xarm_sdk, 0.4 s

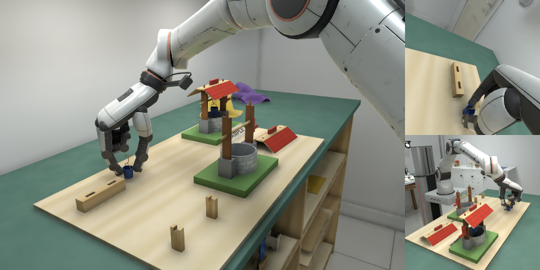R 728 -188 41, 1 0 -100, 56 83 1, 9, tips 22 44 177, 22 87 178, 9 62 100, -14 58 89, -30 56 80. Base. Camera 211 282 361, 51 -79 -34, -84 -54 -2
arm.set_servo_cartesian([728.1, -188.1, 41.3, 179.7, 0.5, 146.1])
arm.set_gripper_position(55)
arm.move_thumb(21.6, 44.4, 176.8)
arm.move_index(21.8, 87.1, 178.2)
arm.move_middle(9.4, 62.0, 99.9)
arm.move_ring(-14.0, 58.0, 89.0)
arm.move_little(-30.5, 56.3, 80.5)
base.move(0.0, 0.0, 0.0)

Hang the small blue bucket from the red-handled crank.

arm.set_servo_cartesian([720.7, -189.4, 53.8, 179.5, 0.3, 133.9])
arm.set_gripper_position(0)
arm.move_thumb(21.7, 47.7, 175.6)
arm.move_index(22.0, 85.3, 177.6)
arm.move_middle(9.3, 62.0, 100.0)
arm.move_ring(-14.1, 58.0, 89.5)
arm.move_little(-29.8, 56.1, 81.1)
base.move(0.0, -0.2, 0.0)
